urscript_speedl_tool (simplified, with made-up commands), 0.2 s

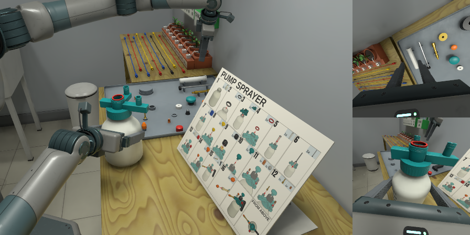R -168 500 755, 28 42 87, 95 0 -30, 117. L 110 429 1259, -10 94 32, -3 32 -95, 47. Base. Camera 593, 0 51 86, 100 0 0

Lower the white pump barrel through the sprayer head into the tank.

right: speedl(in_tool([0.000, 0.000, 0.000, 0.00, 0.00, 0.00]), a=5)
right: rq_move(41)
left: speedl(in_tool([0.082, -0.042, 0.183, 0.08, -0.02, -0.56]), a=5)
left: rq_move(162)
set_base([0.000, 0.000, 0.00])
